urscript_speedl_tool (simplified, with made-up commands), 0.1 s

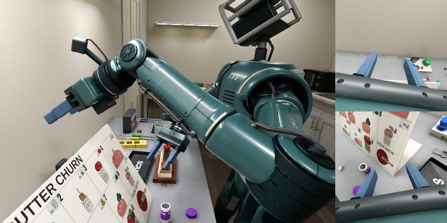R -19 370 640, -52 65 -55, -74 -3 67, 66. L -221 140 434, -81 57 15, 19 1 98, 61. Base. Camera 499, 1 28 96, 100 -4 0

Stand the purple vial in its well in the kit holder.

right: speedl(in_tool([0.038, -0.183, 0.181, 0.89, 0.00, -0.59]), a=5)
right: rq_move(102)
left: speedl(in_tool([0.000, 0.000, 0.000, 0.00, 0.00, 0.00]), a=5)
left: rq_move(114)
set_base([0.000, 0.000, 0.00])
